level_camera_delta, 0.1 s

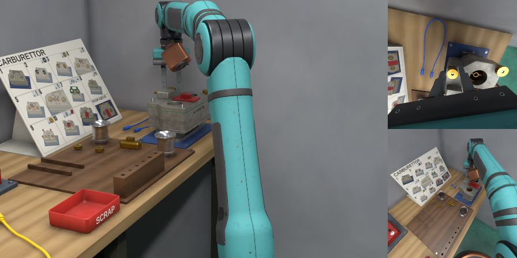R -71 413 1775, 0 100 0, 100 0 -1, 32. Camera 539, 0 30 95, 100 0 0

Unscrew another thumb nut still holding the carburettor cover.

R500499499500541500505
